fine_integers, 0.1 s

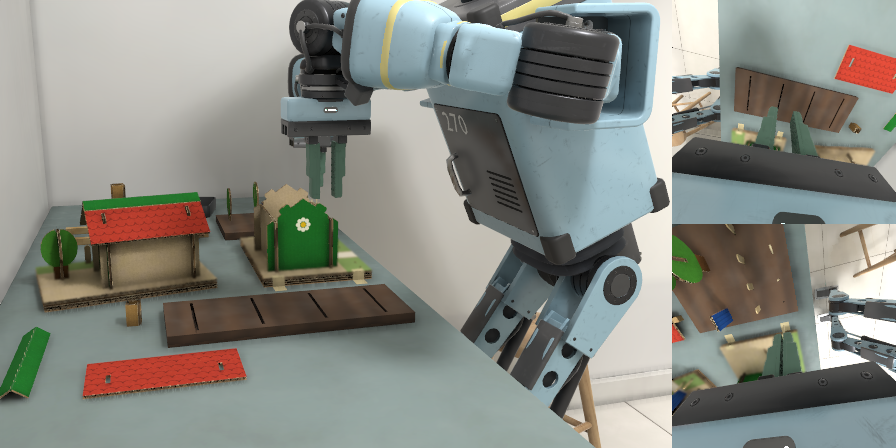R 339 -221 104, 1 -1 -100, -100 0 -1, 1. L 456 273 186, -1 0 -100, 100 1 -1, 20. Base. Camera 695 1144 361, -27 -93 -24, -96 28 1
33899,-22075,10385,-22199,22209,-166,125,45557,27269,18564,-22098,-22238,84,1975,0,0,0

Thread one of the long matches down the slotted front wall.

34911,-16928,12858,-22216,22209,-148,0,45573,27292,18554,-22100,-22242,92,1975,-10,16,0
